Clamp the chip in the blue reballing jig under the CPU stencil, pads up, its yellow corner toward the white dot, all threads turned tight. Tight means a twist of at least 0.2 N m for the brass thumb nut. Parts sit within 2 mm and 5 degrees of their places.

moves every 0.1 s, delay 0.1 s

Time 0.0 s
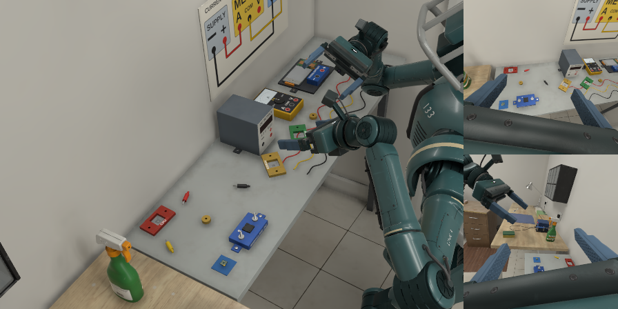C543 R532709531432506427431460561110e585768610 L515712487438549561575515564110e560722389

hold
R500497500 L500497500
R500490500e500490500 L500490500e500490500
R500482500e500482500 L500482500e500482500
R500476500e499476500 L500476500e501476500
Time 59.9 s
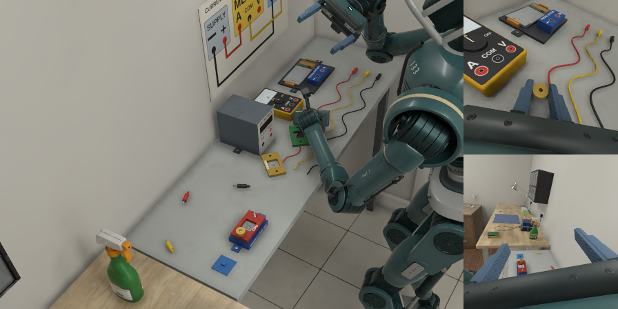C543 R530694560424506435438460568110e592753632 L536805619514555583599500484025e547780500

hold
hold
L500486500500500500492
L499472498500499500500
L492462487500496500500e496500491
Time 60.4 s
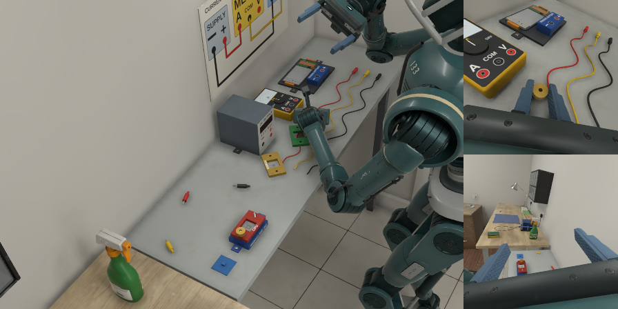C543 R530694560424506435438460568110e592753632 L536799618513555583599500484025e546780500

L485463473499493500500e496503481
L477473458499489500500
L472485449500487500500
L470492444500485500500
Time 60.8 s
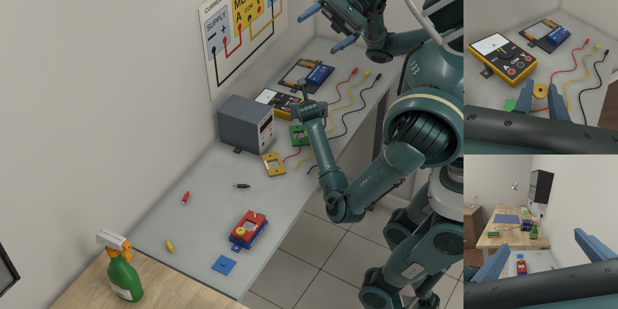C543 R530694560424506435438460568110e592753632 L527788602501555583600500499025e545782487

L469493443500485500500
L469493444501485500500
L469494444501485500500
L469495443500485500500
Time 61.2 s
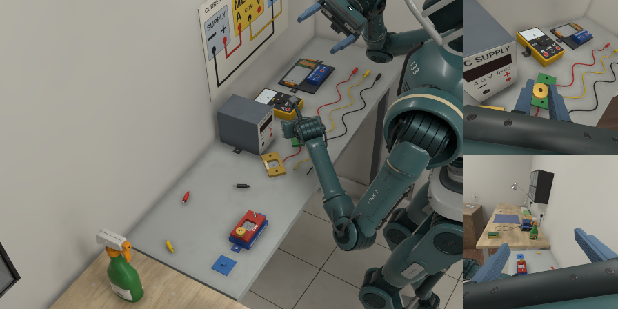C543 R530694560424506435438460568110e592753632 L515784578482555582598500521025e548782467

L469496442500485499500
L469498442500485499500
L469498442500485500500e517488458
L469499442500485500500
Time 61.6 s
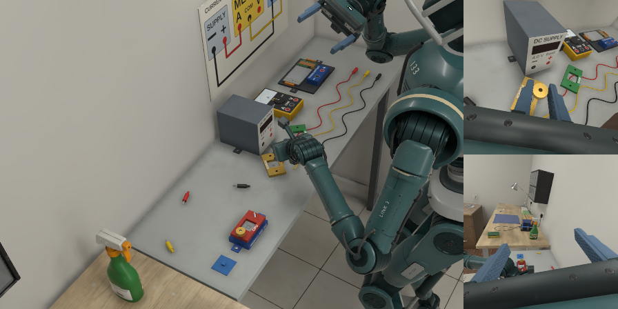C543 R530694560424506435438460568110e592753632 L502783553466555576591500541025e554777448

L469500442499485499500
L469501441499485499500
L470501442499485500500
L471501444499485501500
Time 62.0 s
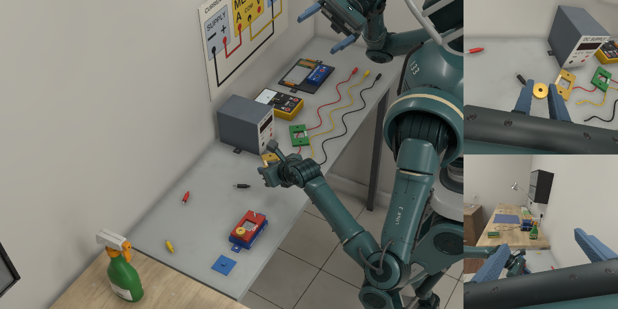C543 R530694560424506435438460568110e592753632 L490783528451556567580499560025e561770433

L472503447500486501500
L478509458501489501500
L485516471500492501500
L492520484500495500500
